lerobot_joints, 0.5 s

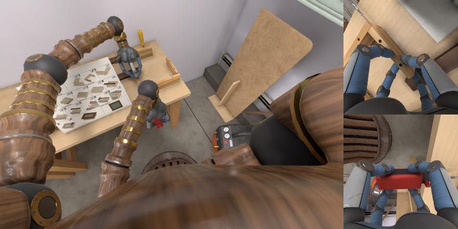R joints -103 70 107 131 -64 -91 4, 407 -4 41, 1 0 -100, 82 -57 1, 54, tips 0 -37 177, 38 0 177, -1 37 177, -39 1 177. L joints 15 78 -93 54 100 -94 -40, 746 63 64, -38 -8 -92, -19 98 -1, 13, tips 0 16 180, 42 0 175, 0 -17 181, -57 0 179. Torso joints 320. Base. Camera 91 -13 742, 41 -11 -91, -26 -97 0
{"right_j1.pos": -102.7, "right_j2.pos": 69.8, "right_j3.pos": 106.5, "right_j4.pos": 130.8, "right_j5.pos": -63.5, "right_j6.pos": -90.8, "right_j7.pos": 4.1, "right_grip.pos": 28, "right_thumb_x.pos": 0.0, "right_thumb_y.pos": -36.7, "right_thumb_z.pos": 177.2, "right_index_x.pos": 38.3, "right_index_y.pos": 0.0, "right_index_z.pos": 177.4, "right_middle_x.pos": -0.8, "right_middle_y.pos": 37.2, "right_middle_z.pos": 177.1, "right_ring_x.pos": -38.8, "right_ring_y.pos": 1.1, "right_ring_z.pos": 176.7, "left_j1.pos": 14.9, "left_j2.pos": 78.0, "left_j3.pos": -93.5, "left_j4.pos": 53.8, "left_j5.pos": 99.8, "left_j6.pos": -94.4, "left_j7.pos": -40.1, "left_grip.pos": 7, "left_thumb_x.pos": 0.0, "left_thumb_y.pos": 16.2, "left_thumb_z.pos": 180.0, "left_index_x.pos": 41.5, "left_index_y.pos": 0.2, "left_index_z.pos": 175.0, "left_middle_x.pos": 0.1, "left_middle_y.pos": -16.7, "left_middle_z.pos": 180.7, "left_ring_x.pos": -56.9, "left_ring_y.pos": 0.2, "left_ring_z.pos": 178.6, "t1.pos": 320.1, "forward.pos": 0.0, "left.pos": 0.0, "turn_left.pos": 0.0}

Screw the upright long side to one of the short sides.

{"right_j1.pos": -102.1, "right_j2.pos": 69.9, "right_j3.pos": 106.0, "right_j4.pos": 130.6, "right_j5.pos": -63.9, "right_j6.pos": -91.0, "right_j7.pos": 4.0, "right_grip.pos": 20, "right_thumb_x.pos": -4.0, "right_thumb_y.pos": -7.7, "right_thumb_z.pos": 161.3, "right_index_x.pos": -6.1, "right_index_y.pos": 20.2, "right_index_z.pos": 147.2, "right_middle_x.pos": 21.3, "right_middle_y.pos": -7.8, "right_middle_z.pos": 146.1, "right_ring_x.pos": 5.2, "right_ring_y.pos": -17.9, "right_ring_z.pos": 148.7, "left_j1.pos": 16.1, "left_j2.pos": 77.2, "left_j3.pos": -94.6, "left_j4.pos": 56.9, "left_j5.pos": 97.7, "left_j6.pos": -91.5, "left_j7.pos": -38.3, "left_grip.pos": 0, "left_thumb_x.pos": 0.0, "left_thumb_y.pos": -5.8, "left_thumb_z.pos": 169.3, "left_index_x.pos": 32.6, "left_index_y.pos": 2.0, "left_index_z.pos": 177.0, "left_middle_x.pos": -0.2, "left_middle_y.pos": 1.7, "left_middle_z.pos": 170.4, "left_ring_x.pos": -45.1, "left_ring_y.pos": 0.7, "left_ring_z.pos": 177.7, "t1.pos": 318.9, "forward.pos": 0.0, "left.pos": 0.0, "turn_left.pos": 0.0}
